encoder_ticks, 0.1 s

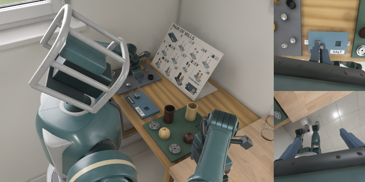R joints -14 130 35 122 -49 82 -133, 333 -250 325, 0 0 -100, 0 -100 0, 110. L joints 123 96 -126 126 -108 77 34, 372 416 144, 30 9 -95, 2 -100 -8, 5. Torso joints 449. Base. Camera 15 -558 977, 25 71 -66, 95 -32 2
1884,3531,2449,3438,1491,2976,534,110,3450,3138,612,3486,819,2927,2431,5,449,0,0,2048

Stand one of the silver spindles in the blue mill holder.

1884,3531,2449,3438,1491,2976,534,110,3438,3136,604,3484,807,2910,2435,0,449,0,0,2048
